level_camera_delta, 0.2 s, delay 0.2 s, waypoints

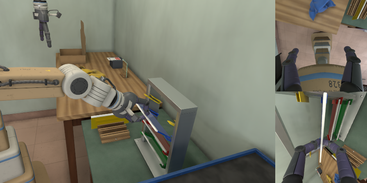R 57 367 562, 65 59 49, -55 80 -23, 0, tips 0 -6 145, 0 8 146. L -442 220 935, 0 100 0, 60 0 -80, 126, tips 0 75 146, 0 -74 147. Base. Camera 574, 4 44 90, 100 -8 0

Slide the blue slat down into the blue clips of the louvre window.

R532528513500502500501t500527483i500462472 L499500500500500500500 B500500500
